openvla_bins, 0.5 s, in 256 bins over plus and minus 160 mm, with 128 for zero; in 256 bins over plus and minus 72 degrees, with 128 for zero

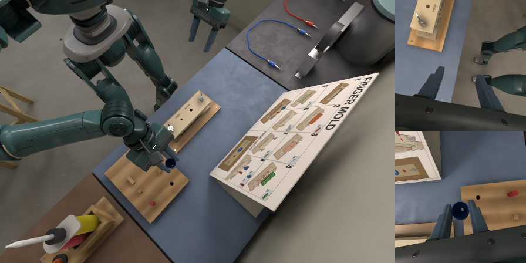R -75 89 559, 41 56 72, -58 77 -26, 29. L 8 -293 661, -32 64 70, -74 -63 24, 56. Base. Camera 672, -2 -34 -94

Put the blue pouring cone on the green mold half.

142 39 145 127 121 110 45 128 128 128 128 128 128 131 128 128 128
